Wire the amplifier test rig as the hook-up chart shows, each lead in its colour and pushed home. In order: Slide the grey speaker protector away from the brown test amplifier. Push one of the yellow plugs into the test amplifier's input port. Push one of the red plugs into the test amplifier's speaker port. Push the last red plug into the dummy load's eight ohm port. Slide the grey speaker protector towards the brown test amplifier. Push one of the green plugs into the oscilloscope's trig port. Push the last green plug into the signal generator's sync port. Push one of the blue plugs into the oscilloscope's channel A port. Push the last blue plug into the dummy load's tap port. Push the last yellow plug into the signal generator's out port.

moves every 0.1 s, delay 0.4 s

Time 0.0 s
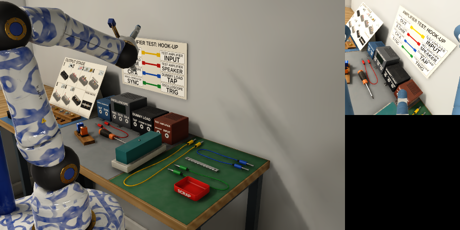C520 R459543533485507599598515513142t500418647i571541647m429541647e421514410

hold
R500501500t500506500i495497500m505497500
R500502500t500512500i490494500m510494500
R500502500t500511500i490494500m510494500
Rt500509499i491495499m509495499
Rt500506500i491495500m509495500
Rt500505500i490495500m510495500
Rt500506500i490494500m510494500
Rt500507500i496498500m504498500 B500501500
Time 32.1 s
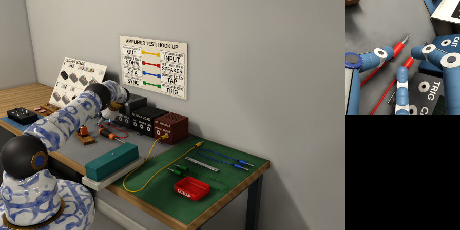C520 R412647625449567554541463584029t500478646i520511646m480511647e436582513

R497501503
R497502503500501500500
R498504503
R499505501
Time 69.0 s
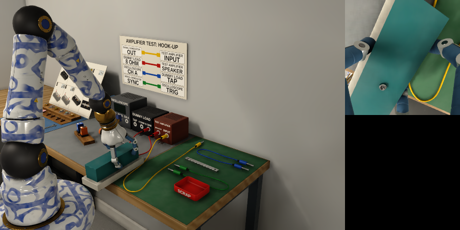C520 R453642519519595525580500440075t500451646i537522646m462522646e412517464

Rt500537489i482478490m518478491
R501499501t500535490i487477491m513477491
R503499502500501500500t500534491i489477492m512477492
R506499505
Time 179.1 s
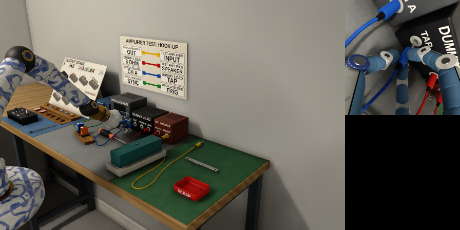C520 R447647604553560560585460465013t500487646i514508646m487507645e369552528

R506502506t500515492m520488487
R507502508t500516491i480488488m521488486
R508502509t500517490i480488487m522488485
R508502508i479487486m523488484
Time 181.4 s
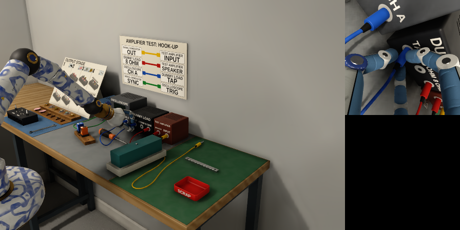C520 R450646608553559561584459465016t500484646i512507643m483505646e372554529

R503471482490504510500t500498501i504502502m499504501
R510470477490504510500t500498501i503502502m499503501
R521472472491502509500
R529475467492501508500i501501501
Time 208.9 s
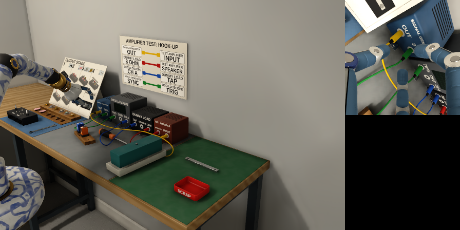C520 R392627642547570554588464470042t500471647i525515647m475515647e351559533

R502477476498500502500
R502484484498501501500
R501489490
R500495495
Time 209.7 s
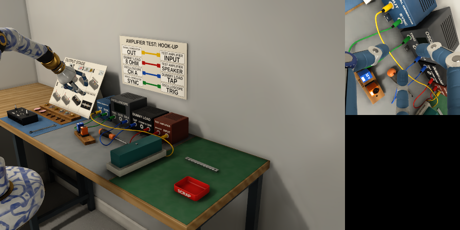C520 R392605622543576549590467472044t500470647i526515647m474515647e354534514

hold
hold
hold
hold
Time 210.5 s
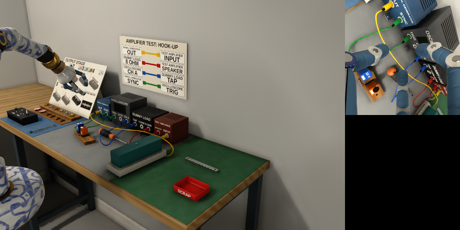C520 R392606622543576548590467472044t500470647i526515647m474515647e354534514

done
